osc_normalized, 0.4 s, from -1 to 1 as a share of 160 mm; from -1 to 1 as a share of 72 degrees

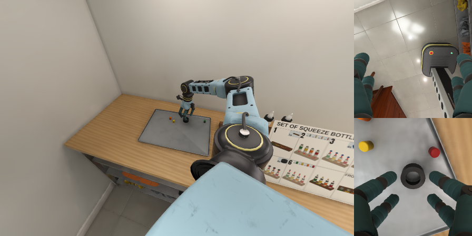R 400 -600 60, 0 0 -100, -14 -99 0, 42, tips 19 -29 131, 19 29 131, -19 29 131, -19 -29 131. L 454 342 265, 0 0 -100, 0 -100 0, 112, tips 19 66 131, 19 -66 131, -19 -66 131, -19 66 131. Base. Head -54 44. Camera 101 -67 626, 42 -58 -70, -81 -58 0

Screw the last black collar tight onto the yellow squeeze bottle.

[-0.003, -0.004, -0.173, -0.003, 0.000, 0.000, 0.25, 0.000, 0.000, 0.000, 0.000, 0.000, 0.000, 0.000, 0.000, 0.000, 0.000, 0.000, 0.000, 0.000, 0.000, 0.000, 0.000, 0.000, 0.000, -1.00, 0.000, 0.000, 0.000, 0.000, 0.000, 0.000, 0.000, 0.000, 0.000, 0.000, 0.000, 0.000, 0.000, 0.000, 0.000, 0.000, 0.000]
